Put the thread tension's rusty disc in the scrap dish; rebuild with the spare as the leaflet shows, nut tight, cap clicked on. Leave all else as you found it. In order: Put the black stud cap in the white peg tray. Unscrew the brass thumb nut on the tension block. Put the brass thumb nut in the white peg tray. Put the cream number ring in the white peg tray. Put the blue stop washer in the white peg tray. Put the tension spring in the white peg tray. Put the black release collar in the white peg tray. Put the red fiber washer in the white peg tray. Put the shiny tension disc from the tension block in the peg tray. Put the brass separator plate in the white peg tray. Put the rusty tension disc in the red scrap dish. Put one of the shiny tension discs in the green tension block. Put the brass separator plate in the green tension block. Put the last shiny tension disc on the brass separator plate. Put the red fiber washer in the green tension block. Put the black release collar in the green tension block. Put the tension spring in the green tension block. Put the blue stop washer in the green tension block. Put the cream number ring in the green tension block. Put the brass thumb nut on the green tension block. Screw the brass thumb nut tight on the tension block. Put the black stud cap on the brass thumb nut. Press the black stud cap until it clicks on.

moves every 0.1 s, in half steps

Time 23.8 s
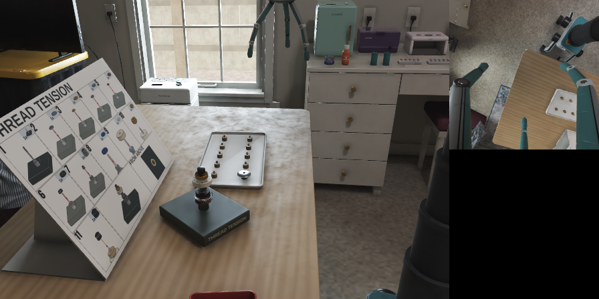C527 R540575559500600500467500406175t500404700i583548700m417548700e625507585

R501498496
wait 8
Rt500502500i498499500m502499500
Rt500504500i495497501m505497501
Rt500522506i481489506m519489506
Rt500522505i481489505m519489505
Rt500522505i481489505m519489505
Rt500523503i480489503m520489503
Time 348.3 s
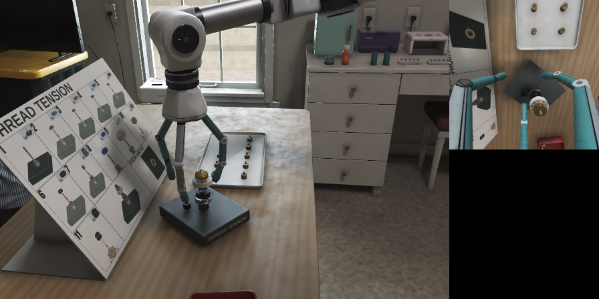C527 R479607426500600499579500438089t500449699i544525699m456526699e556522470

hold
R501498498
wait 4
R502508499
R502516499
R502524499
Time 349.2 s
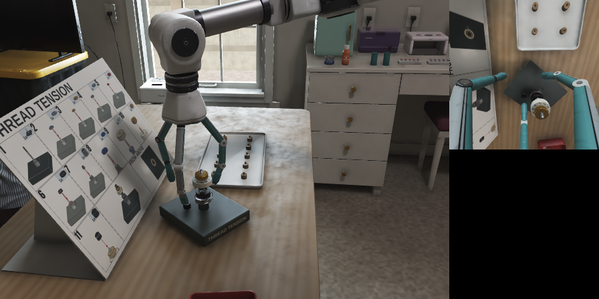C527 R479609427500600500579500438089t500449699i544525699m456526699e556523470

R501524498
R501520498
R501514498
R502508499
hold
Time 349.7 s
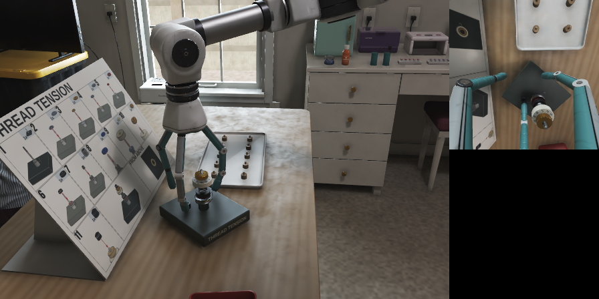C527 R479613427500600499579500438089t500449699i544525699m456526699e556525469

R502500501
R501496502
R501494504
R501492504
R501490504
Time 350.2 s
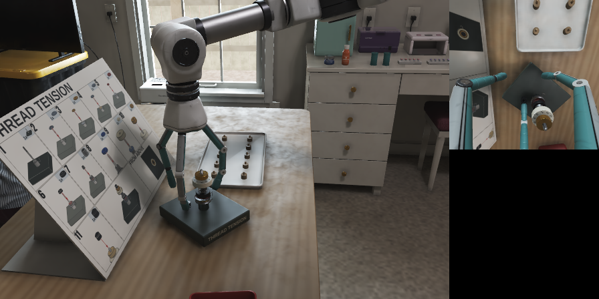C527 R479613428500600500579500438089t500449699i544525699m456526699e557525469

R501490504
R503490505
R503490505
R503490505
R502492507
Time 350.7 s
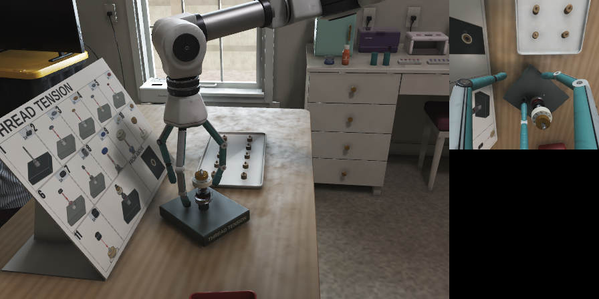C527 R479612429500600500579500438089t500449699i544525699m456526699e557524470

R502494507
R502494507
R502494507
R502494507
R502496509
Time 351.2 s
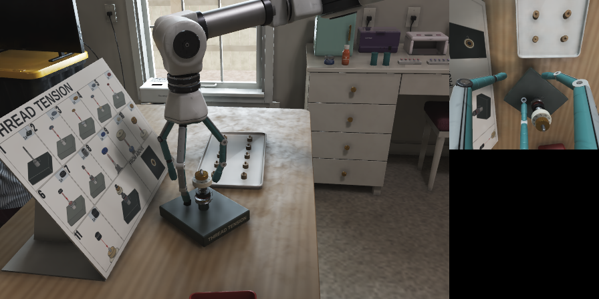C527 R479611432500600499579500438089t500449699i544525699m456526699e558524472

R502496509
R502496509
R502496507
R503494505
R503492503
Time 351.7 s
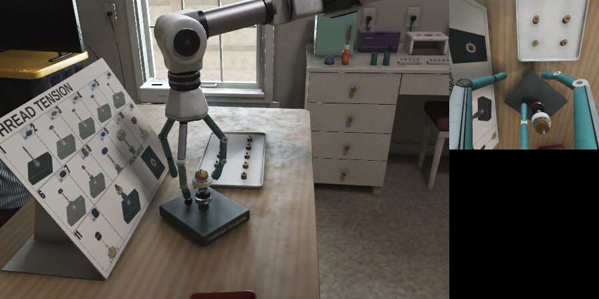C527 R479610434500600499579500438089t500449699i544525699m456526699e559523473

R501490496
R501492488
R500496477
R501498473
R501498480
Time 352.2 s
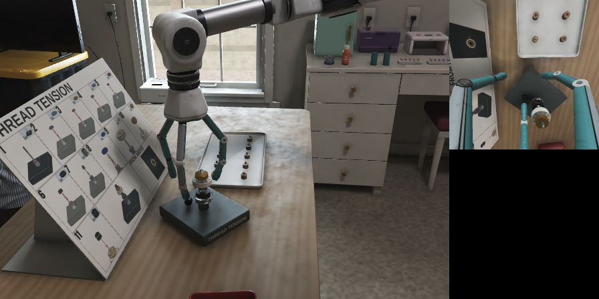C527 R479609431500600500579500438089t500449699i544525699m456526699e558523472

R501498488
hold
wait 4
R503502497
R503508497
R503514497
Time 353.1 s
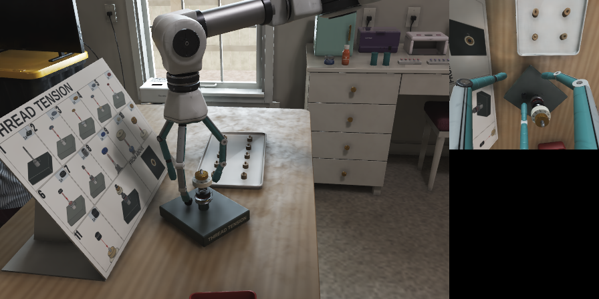C527 R479610430500600500579500438089t500449699i544525699m456526699e558523471

R501516496
R501514498
R500510500
R501504502
R503500505
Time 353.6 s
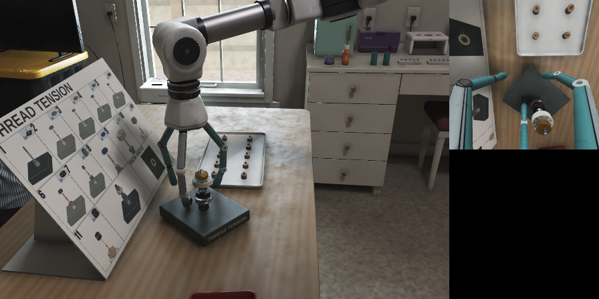C527 R479613430500600499579500438089t500449699i544525699m456526699e558525470

R503496505502500501500
R501494502
R501492502
R501490502
R501490504
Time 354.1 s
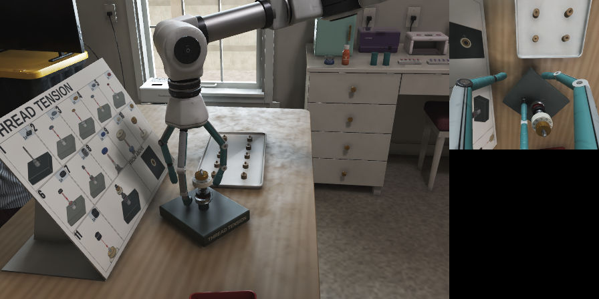C527 R479613432500600500579500438089t500449699i544525699m456526699e558524471

R501492504
R503492505
R503494505
R503494505
R503494505
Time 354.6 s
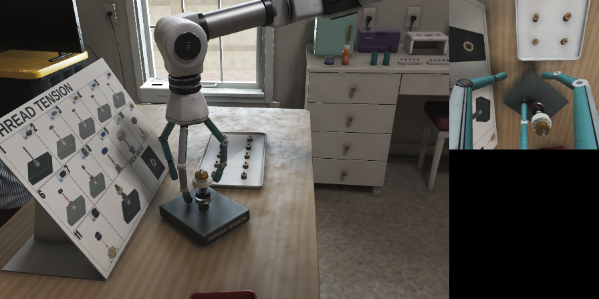C527 R480612433500600500579500438089t500449699i544525699m456526699e559524472

R503494505
R503494505
R503496505
R503496505
R501496504
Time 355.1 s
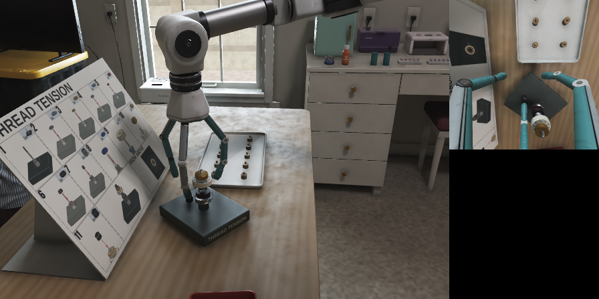C527 R480611435500600500579500438089t500449699i544525699m456526699e559523473

R501494502
R502490501
R502486499
R502482494
R500482492
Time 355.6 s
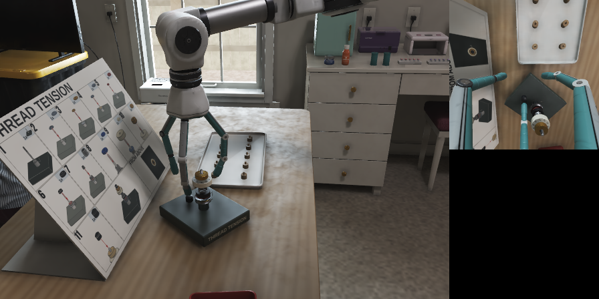C527 R480609435500600500579500438089t500449699i544525699m456526699e559523474

R500486492
hold
hold
hold
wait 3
R501498496t500506500i495497500m505497500
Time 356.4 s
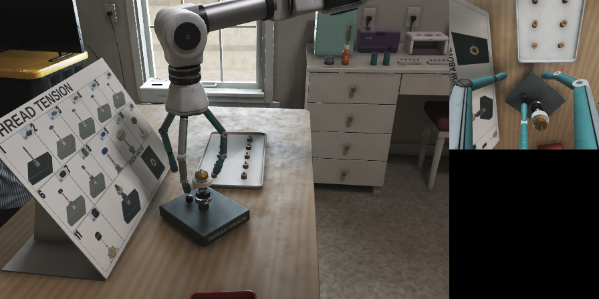C527 R480608435500600500579500438089t500449699i544525699m456526699e559522473

R502498494t500511493i490495493m510494493
R501498490t500512488i490494489m510494489
R501498488t500512476i490494478m510494477
R500498485t500512475i490494475m510494475
R500500484t500511482i491495481m509495481
